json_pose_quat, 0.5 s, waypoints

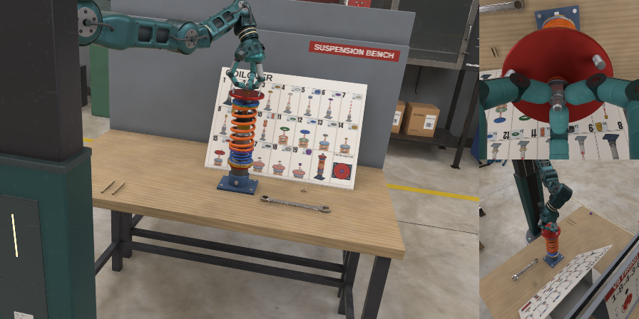R 566 -333 351, 0 0 -100, 61 80 0, 14, tips 0 -17 136, 13 8 136, -12 7 136. Base. Camera -887 -551 692, 92 14 -37, 18 -98 9
{"arm": {"position": [0.566, -0.333, 0.351], "rotation": [0.002, 0.320, 0.947, 0.000], "gripper": 0.014, "thumb": [0.000, -0.017, 0.136], "index": [0.013, 0.008, 0.136], "middle": [-0.012, 0.007, 0.136]}, "base": [0.000, 0.000, 0.000]}

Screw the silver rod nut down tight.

{"arm": {"gripper": 0.024, "thumb": [0.000, -0.021, 0.137], "index": [0.017, 0.010, 0.136], "middle": [-0.017, 0.010, 0.136]}}
